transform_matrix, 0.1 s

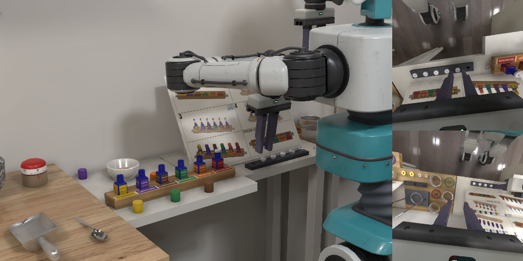R 450 -190 262, 0 0 -100, 0 100 0, 38. L 384 60 45, 14 0 -99, -2 100 0, 26. Base. Camera -768 1040 554, 80 -52 -29, -55 -84 -2
right matrix: -1.000 0.001 0.000 0.450 0.001 1.000 -0.002 -0.190 0.000 -0.002 -1.000 0.262; gripper: 0.038
left matrix: -0.990 -0.022 0.140 0.384 -0.022 1.000 0.004 0.060 -0.140 0.001 -0.990 0.045; gripper: 0.026
base: 0.000 0.000 0.000

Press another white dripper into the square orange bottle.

right matrix: -1.000 0.001 0.000 0.450 0.001 1.000 -0.002 -0.190 0.000 -0.002 -1.000 0.261
left matrix: -0.990 -0.022 0.140 0.384 -0.022 1.000 0.004 0.060 -0.140 0.001 -0.990 0.042
